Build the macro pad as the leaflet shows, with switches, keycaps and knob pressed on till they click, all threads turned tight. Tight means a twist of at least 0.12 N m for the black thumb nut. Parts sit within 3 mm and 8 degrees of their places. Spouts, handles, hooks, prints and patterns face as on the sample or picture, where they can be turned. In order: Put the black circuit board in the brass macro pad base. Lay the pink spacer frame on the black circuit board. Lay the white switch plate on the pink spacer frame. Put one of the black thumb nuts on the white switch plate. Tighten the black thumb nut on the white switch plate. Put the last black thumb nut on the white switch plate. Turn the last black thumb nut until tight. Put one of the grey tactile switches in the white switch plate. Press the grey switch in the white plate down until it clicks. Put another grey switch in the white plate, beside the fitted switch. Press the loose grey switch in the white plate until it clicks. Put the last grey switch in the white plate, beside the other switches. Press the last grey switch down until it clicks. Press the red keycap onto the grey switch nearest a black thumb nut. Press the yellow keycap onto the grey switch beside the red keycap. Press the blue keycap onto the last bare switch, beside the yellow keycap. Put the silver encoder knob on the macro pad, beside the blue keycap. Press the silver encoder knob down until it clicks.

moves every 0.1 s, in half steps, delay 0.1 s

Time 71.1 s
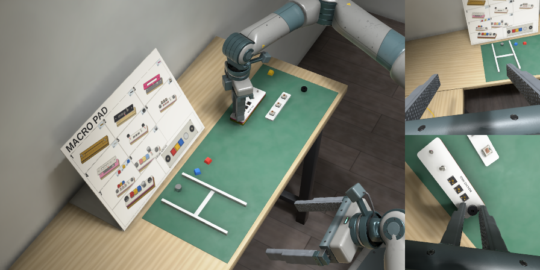C550 R512848562500600499528499404026e581786613 L529776418428558538551507586128e582780320

R503498500502498501488
hold
hold
R503498500500500500500
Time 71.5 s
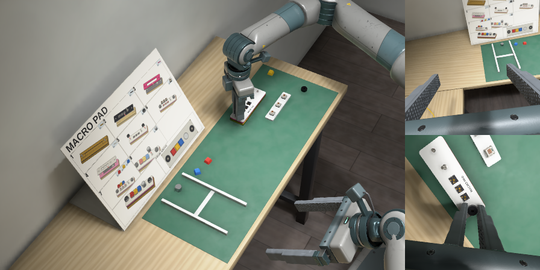C550 R512848562500600500530500404019e581786613 L529776418428558538551507586128e582780320

R503498500500512500494
R503498500500534500500
R503498500500568500500
R503498500500604500500e496496499
R503498500498628499500
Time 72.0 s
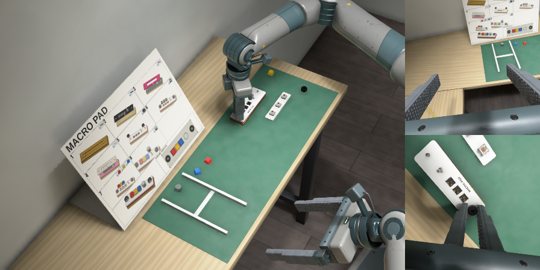C550 R512848562500600500514500401019e581786613 L529776417428558538551507586128e582780320

R503498500498642499500
R503498500498648499500
R503498500500650500500
R503498500500650500500e496496499
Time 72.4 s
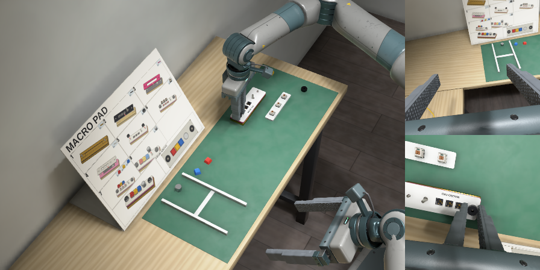C550 R512848562500600500443500418019e581785613 L529776417428558538551507586128e582780320

R503498500500650500500
R503498500500650500500
R503498500500650500500
R503498500500650500500
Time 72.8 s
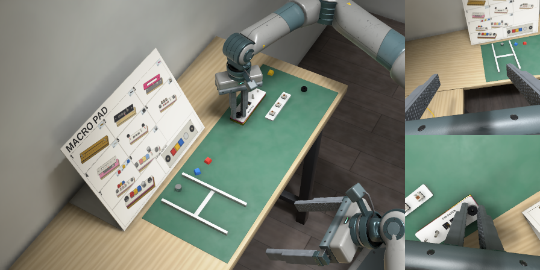C550 R512848562500600500401500487019e581785613 L529776418428558538551507586128e582780320

R503498500500650500500
R503498500498650499500e496496499
R503498500498650499500
R503498500498650499500
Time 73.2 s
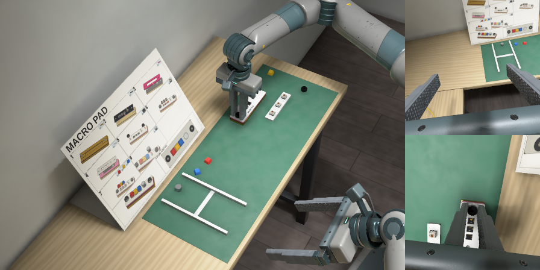C550 R512848562500600500424500565019e581786613 L529776418428558538551507586128e582780320

R503496500500650500500
R503496500500650500500
R503496500500650500500
R503496500500650500500e494496498
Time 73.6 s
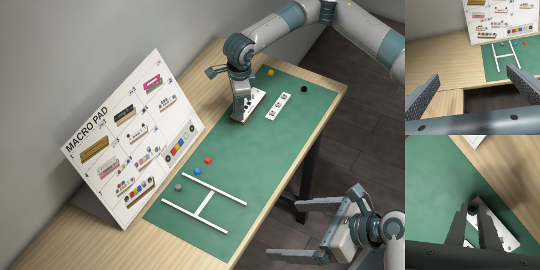C550 R512848562500600500497500600019e581785613 L529776418428558538551507586128e582780320

R503496500498650499500
R503496500498650499500
R503496500498650499500
R503496500500650500500
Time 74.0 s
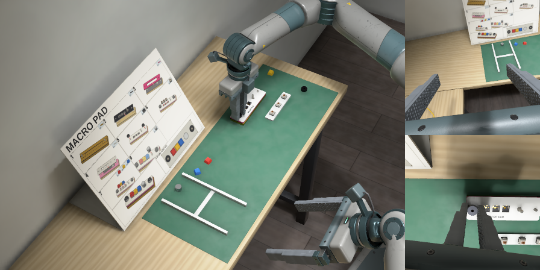C550 R512848562500600499572501569019e581785614 L529776418428558538551507586128e582780320

R503496500500650500500e494496498
R503496500501638498500
R503496500500616500500
R503496500500582500500
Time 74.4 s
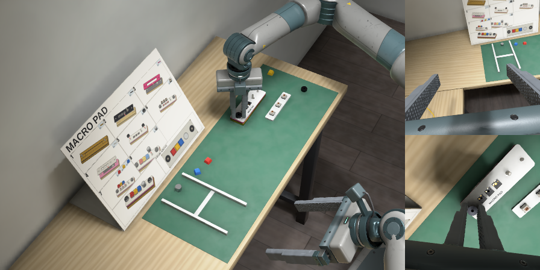C550 R512849562500600499600500494019e581785614 L529776418428558538551507586128e582780320

R501496498500548500500
hold
hold
hold
